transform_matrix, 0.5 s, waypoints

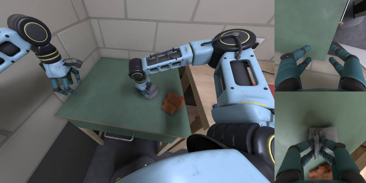R 471 -244 188, 19 -36 -91, 43 -81 41, 1, tips 17 -15 129, 19 3 131, -19 1 130, -19 -17 130. L 512 115 322, 0 1 -100, -95 33 0, 49, tips 18 32 131, 19 -32 131, -19 -33 131, -19 33 131. Base. Head -24 49. Camera 125 -32 627, 60 -27 -75, -41 -91 0
right matrix: 0.882 0.431 0.192 0.471 0.472 -0.805 -0.360 -0.244 0.000 0.408 -0.913 0.188; gripper: 0.001; thumb: 0.017 -0.015 0.129; index: 0.019 0.003 0.131; middle: -0.019 0.001 0.130; ring: -0.019 -0.017 0.130
left matrix: -0.325 -0.946 -0.001 0.512 -0.946 0.325 0.007 0.115 -0.006 0.003 -1.000 0.322; gripper: 0.049; thumb: 0.018 0.032 0.131; index: 0.019 -0.032 0.131; middle: -0.019 -0.033 0.131; ring: -0.019 0.033 0.131
base: 0.000 0.000 0.000
head: -0.420 0.852

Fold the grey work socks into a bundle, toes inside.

right matrix: 0.883 0.429 0.191 0.471 0.470 -0.806 -0.360 -0.244 0.000 0.408 -0.913 0.188; gripper: 0.054; thumb: 0.018 -0.038 0.131; index: 0.019 0.039 0.131; middle: -0.019 0.038 0.131; ring: -0.019 -0.038 0.131
left matrix: -0.325 -0.946 -0.001 0.512 -0.946 0.325 0.006 0.115 -0.005 0.003 -1.000 0.322; thumb: 0.018 0.033 0.131; index: 0.019 -0.033 0.131; middle: -0.019 -0.033 0.132; ring: -0.019 0.032 0.131
